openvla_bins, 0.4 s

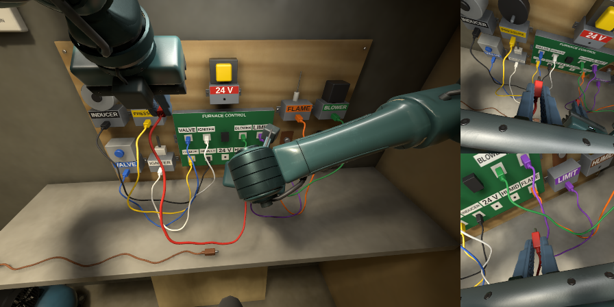R 56 64 449, 11 18 98, 98 12 -13, 12. L -117 -77 312, -6 26 96, 100 -5 7, 12. Base. Head 0 35. Camera 477, 0 -81 -58

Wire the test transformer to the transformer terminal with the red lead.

85 114 181 129 98 106 0 99 121 163 128 128 128 0 128 128 128 128 128
